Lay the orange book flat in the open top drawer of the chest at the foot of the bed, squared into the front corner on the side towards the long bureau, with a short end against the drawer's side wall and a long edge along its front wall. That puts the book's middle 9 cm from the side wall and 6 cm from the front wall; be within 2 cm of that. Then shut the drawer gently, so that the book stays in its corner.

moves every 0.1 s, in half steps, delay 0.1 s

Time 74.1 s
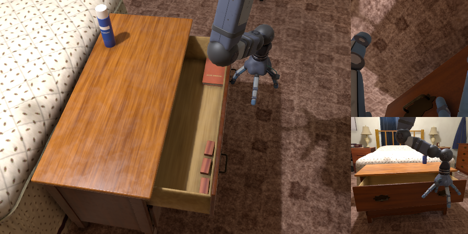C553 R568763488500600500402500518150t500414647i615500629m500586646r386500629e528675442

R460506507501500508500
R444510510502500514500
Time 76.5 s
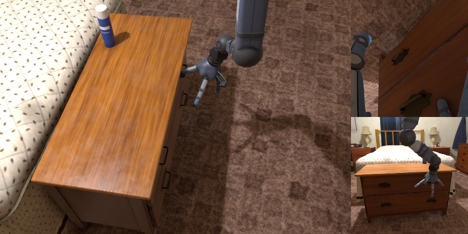C553 R513772498462592507409462517150t500414647i615500629m500590644r386500629e546678442

R484500505m502512494
Rm502512494
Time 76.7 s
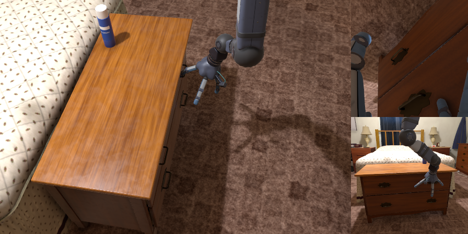C553 R513772498462592507409461517150t500414647i615500629m500589645r386500629e546678442

hold
R488502503m501513494
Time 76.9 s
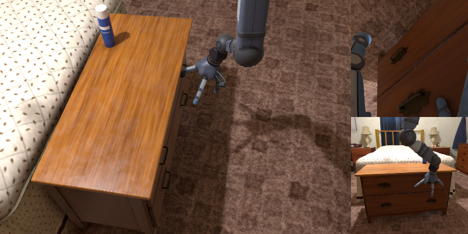C553 R513772499461592508410460517150t500414647i615500629m500587645r386500629e546678442

hold
hold
R503502500
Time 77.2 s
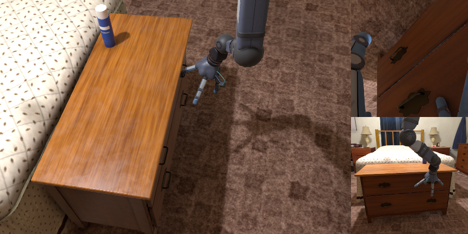C553 R512771499460591508410460517150t500414647i615500629m500586646r386500629e546678442

R517502498
R532500494m501513494
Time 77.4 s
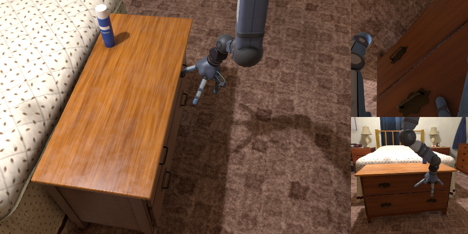C553 R513772499460591508410460517150t500414647i615500629m500587646r386500629e545678442

R543498493
R549492492m500493504
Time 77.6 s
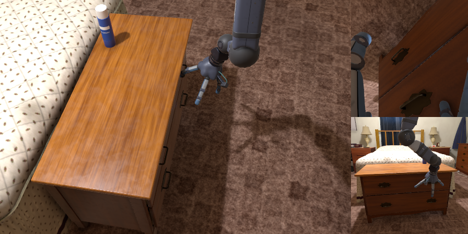C553 R515772498461592507410461517150t500414647i615500629m501598641r386500629e543677442

R552484492m499488506
R553476490m499488506
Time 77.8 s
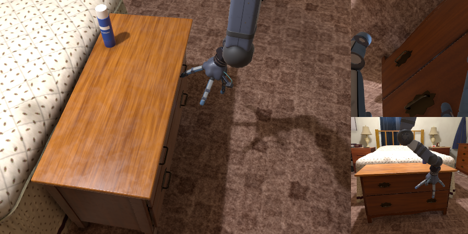C553 R521771497462592507409461517150t500414647i615500629m501598641r386500629e538677442

R553472490
R544474491
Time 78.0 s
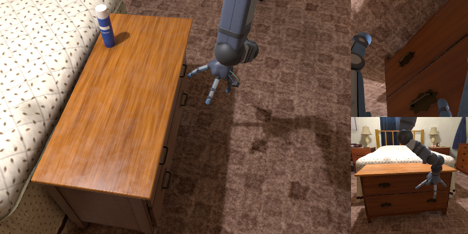C553 R526768496462592508409461517150t500414647i615500629m500589645r386500629e532677444

R532482494
R518492496
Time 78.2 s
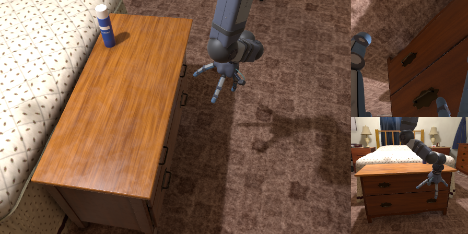C553 R531765495462592508409461517150t500414647i615500629m500587646r386500629e528677448

hold
R500500500
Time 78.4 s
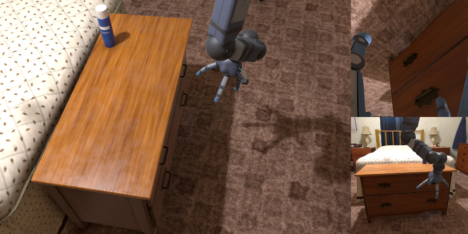C553 R533764495462592508409461517150t500414647i615500629m500587647r386500629e527677450

hold
hold
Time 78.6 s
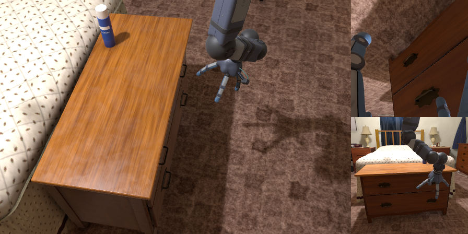C553 R533764495462592507409461517150t500414647i615500629m500587647r386500629e527677450

hold
hold
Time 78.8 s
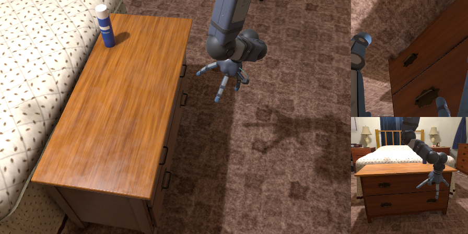C553 R533764495462592507409461517150t500414647i615500629m500587647r386500629e527677450

hold
hold
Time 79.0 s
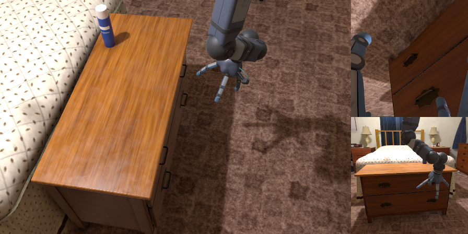C553 R533764495462592507409461517150t500414647i615500629m500587647r386500629e527677450

hold
hold
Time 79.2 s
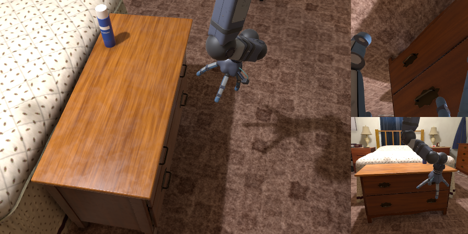C553 R533764495462592507409461517150t500414647i615500629m500587647r386500629e527677450

hold
hold
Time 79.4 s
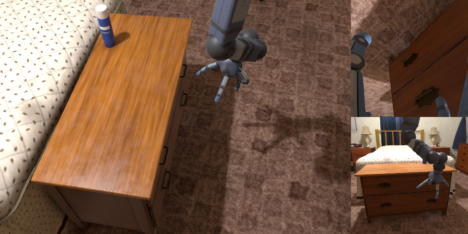C553 R533764495462592507409461517150t500414647i615500629m500587647r386500629e527677450

done
